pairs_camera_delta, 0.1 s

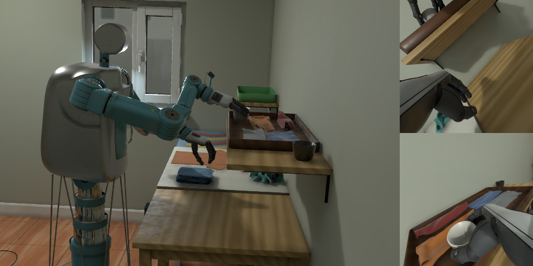R 164 -89 1972, 72 48 51, 48 20 -86, 60, tips 16 9 124, 21 85 125, 4 84 125. L 25 124 2132, 26 96 11, -93 21 31, 20, tips 15 -29 124, 21 -65 125, 4 -65 125. Base. Camera 710, 4 -98 -21

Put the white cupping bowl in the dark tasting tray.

R: position x=-1 y=+2 z=+1 rotation rx=+0.0 ry=-0.1 rz=+0.0 grip=-15 thumb thumb_x=+1 thumb_y=+14 thumb_z=-1 index index_x=+0 index_y=-9 index_z=-1 middle middle_x=+0 middle_y=-6 middle_z=-1 | L: position x=+0 y=-1 z=+0 grip=-1 thumb thumb_x=+0 thumb_y=+1 thumb_z=+0 index index_x=+0 index_y=+0 index_z=+0 middle middle_x=+0 middle_y=+0 middle_z=+0
